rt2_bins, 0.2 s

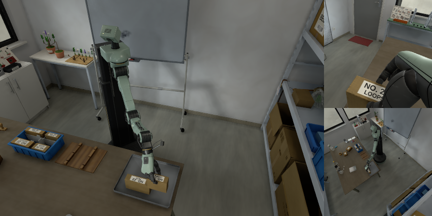R 909 -135 229, 32 29 -91, 68 -74 0, 28, tips 19 24 148, 20 87 150, 8 54 76, -13 52 67. Base. Camera 1523 -495 1334, -67 42 -62, 52 85 2

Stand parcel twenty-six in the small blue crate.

0 99 108 131 128 128 128 228 128 128 128 128 128 128 128 128 128 128 128 128 128 128 128
